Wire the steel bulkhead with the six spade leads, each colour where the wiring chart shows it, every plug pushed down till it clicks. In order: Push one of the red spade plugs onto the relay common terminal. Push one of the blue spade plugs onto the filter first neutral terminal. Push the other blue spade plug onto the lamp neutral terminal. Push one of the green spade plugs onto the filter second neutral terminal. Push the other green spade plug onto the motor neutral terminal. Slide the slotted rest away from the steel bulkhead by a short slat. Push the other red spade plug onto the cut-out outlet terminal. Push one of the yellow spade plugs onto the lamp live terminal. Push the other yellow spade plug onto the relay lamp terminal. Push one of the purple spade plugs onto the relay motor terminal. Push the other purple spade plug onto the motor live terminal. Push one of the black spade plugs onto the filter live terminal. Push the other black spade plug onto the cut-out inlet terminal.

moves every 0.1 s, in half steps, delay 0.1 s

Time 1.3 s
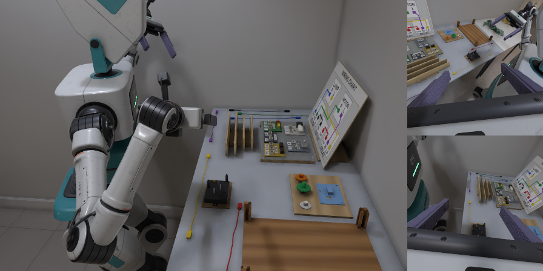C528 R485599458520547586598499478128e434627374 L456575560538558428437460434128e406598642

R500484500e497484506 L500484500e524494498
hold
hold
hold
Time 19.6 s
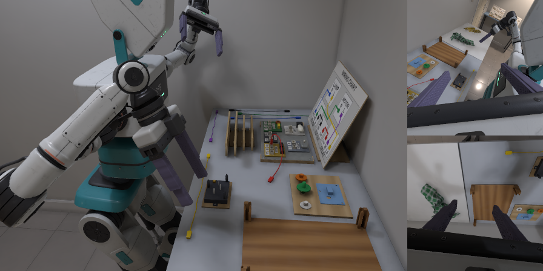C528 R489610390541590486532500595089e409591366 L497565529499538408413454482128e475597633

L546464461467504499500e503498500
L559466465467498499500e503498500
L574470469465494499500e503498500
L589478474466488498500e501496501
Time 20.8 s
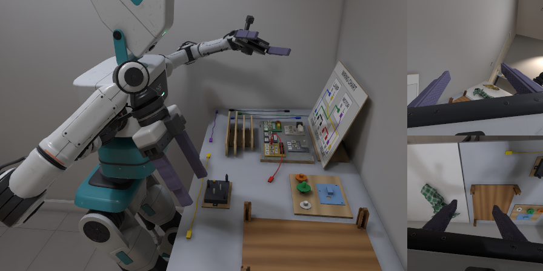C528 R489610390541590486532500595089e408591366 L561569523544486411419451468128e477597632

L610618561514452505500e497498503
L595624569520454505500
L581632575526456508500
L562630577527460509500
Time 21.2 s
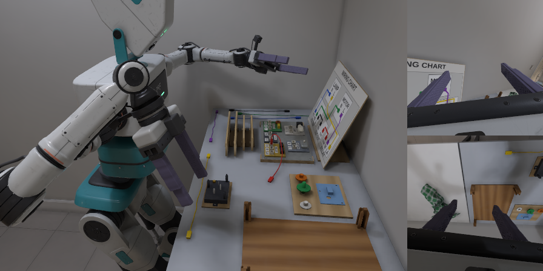C528 R489610390541590486532500595089e408591366 L584595537572499431438454436128e477597632

L548622580530464509500
L536616579531468511500
L523606575529474511500
L511596566526478511500
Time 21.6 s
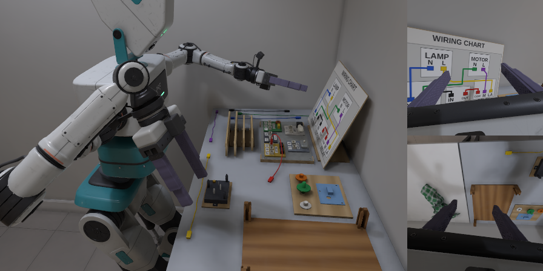C528 R489610390541590486532500595089e408591366 L593622554587517453460468414128e477597632

L505580558524482509500
L504564548520486508500
L501548540516488507500
L498534526510492504500
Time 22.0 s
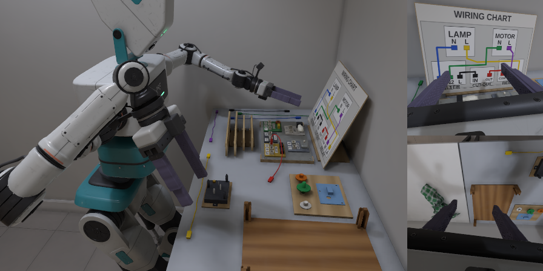C528 R489610390541590486532500595089e408591366 L594638567590530469474480406128e476597632

L497518511
L501506504501498501500
hold
hold
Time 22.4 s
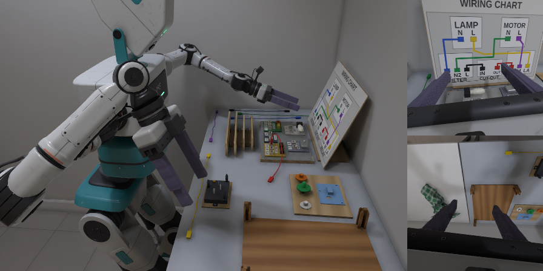C528 R489610390541590486532500595089e408591366 L594641569591532472477483404128e476598632

L502504516503498506491
L506510534507496510463
L512516554512496511500
L517524566512496511460
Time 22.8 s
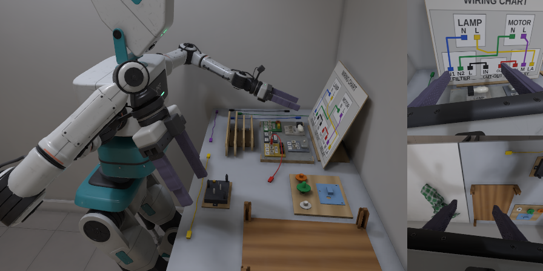C528 R489610390541590486532500595089e408591366 L595643574589537475479486403107e475596632

L520528577510494513467
L520534583510494513467
L520536583512494511500
L520538580512494511500
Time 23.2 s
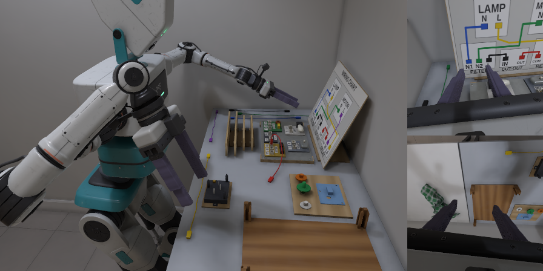C528 R489610390541590486532500595089e408591366 L599650592586547482484492402045e475596633

L518540570509494511500
L515542559509496511500
L509542539509496508500
L505538521507496507500
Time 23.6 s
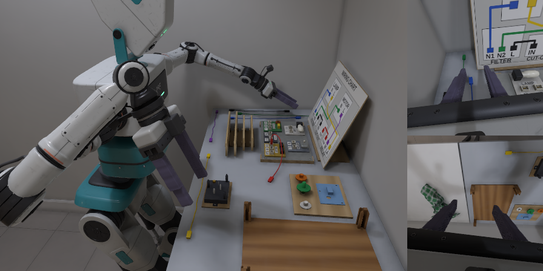C528 R489610390541590486532500595089e408591366 L603658606583555489488497401045e479596631

L502522510
L500506503
hold
hold
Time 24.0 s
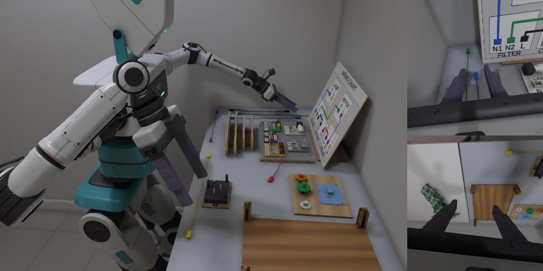C528 R489610390541590486532500595089e408591366 L603663608581557491490499401045e480596630

L508514500501500501479
L517528500
L518534498500498500500
L514532500
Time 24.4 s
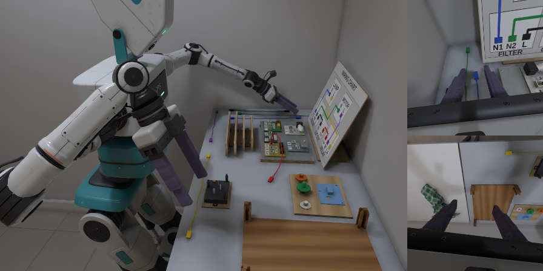C528 R489610390541590486532500595089e408591366 L605667608581558491490500401045e484598628

L508528500501498499500
L506524500
L503518500
L501514501
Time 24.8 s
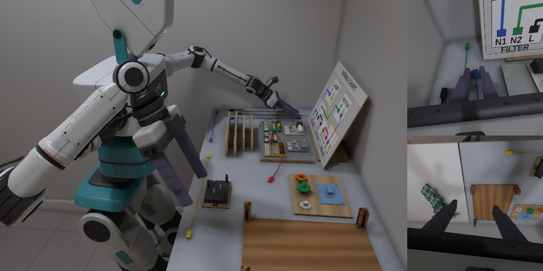C528 R489610390541590486532500595089e408591366 L607673608581558493491500400024e486601627

hold
hold
hold
L500502500500500500476
hold
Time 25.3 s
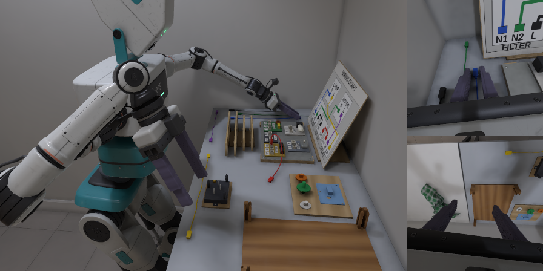C528 R489610390541590486532500595089e408591366 L607674608582557493491500400024e486601626

hold
hold
hold
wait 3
L500482500499498501500
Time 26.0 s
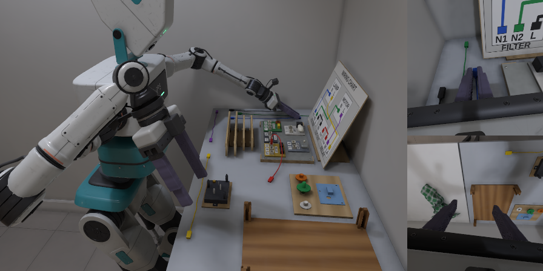C528 R489610390541590486532500595089e408591366 L607674608582557493491500400012e486601626

L500466500494494503500
L497462497486486503500
L496468496479478502500
L493476496475474503500
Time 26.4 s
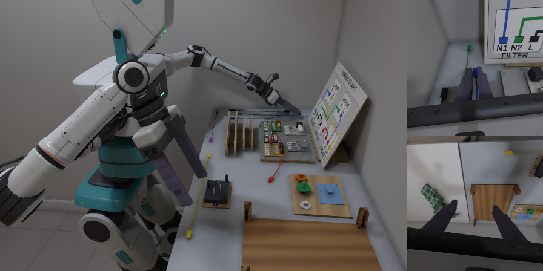C528 R489610390541590486532500595089e408591366 L607667608581558496501490400012e484599628

L491482497475474503500
L489484495475474503500
L486486495475474503500
L484490493475474503500
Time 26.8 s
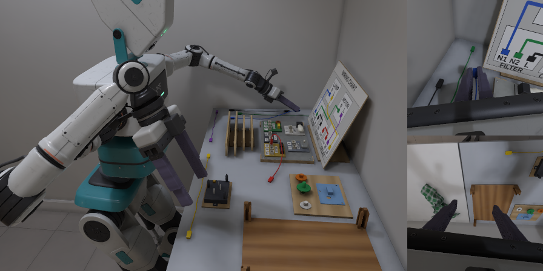C528 R489610390541590486532500595089e408591366 L604663607580560500522471407012e482599629

L484492493475474503500
L481494493475474503500
L480494492475474503500
L477496492475474503500
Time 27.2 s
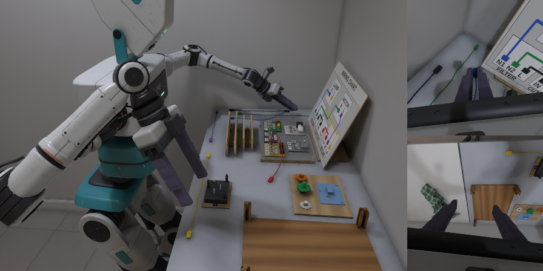C528 R489610390541590486532500595089e408591366 L600661605579562504540455420012e480599630

L477496492473474505500
L477496492473474505500
L479496491475474503500
L476498491476474505500
